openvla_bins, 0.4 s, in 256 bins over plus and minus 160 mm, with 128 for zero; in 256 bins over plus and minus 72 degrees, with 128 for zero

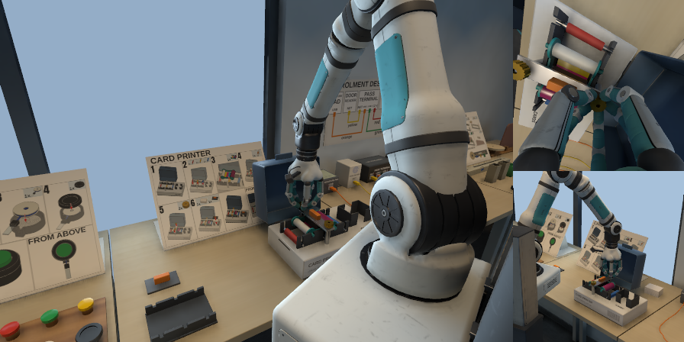R 145 101 896, -1 93 37, -1 -37 93, 20, tips 0 -18 146, 16 -6 146, 11 14 146, -11 15 146, -18 -5 146. Base. Camera 567, 1 -93 -37

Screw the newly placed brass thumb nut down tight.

128 128 128 128 170 145 37 128 121 130 137 124 132 135 134 132 122 135 132 118 127 132 128 128 128
